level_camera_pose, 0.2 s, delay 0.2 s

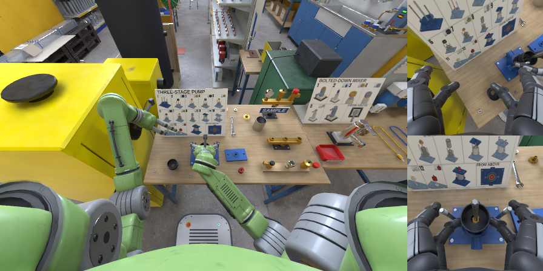R 6 630 370, 0 69 73, 100 0 0, 124, tips 18 -71 146, 18 70 146, -18 34 147, -18 -34 147. L -213 518 423, 29 86 41, 82 0 -57, 126, tips 18 85 141, 18 -84 142, -18 -39 147, -18 39 147. Base. Head 0 55. Camera 749, 0 82 57, 100 0 0
R501657342500569573600500500124t500500500i500500500m500500500r500500500 L447629356529586541582500443126t500500500i500500500m500500500r500500500 B500500500 E500500

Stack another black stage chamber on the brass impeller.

R502658343501572570600500500124i500499500m500490499r500510498 Lt500501500i500499500
